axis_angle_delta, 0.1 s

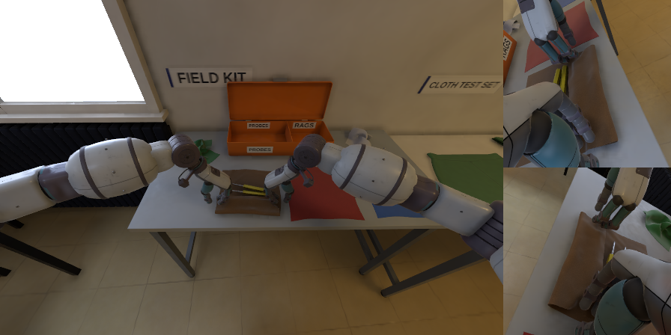R 614 -114 854, -6 -23 -97, 26 94 -24, 20, tips 22 38 153, 30 78 155, 6 78 154. L 609 144 854, -7 23 -97, -24 94 24, 20, tips 21 -38 154, 30 -78 155, 6 -78 154. Base. Head 0 45. Camera 196 0 1447, 71 0 -71, 0 -100 0

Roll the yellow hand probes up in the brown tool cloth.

right position: 0.0 0.0 0.0; gripper: 1.9; thumb: 0.0 0.0 0.0; index: 0.0 0.0 0.0; middle: 0.0 0.0 0.0
left position: 0.0 0.0 -0.3; thumb: 0.0 0.0 0.0; index: 0.0 0.1 0.0
base: 0.0 0.0 0.0
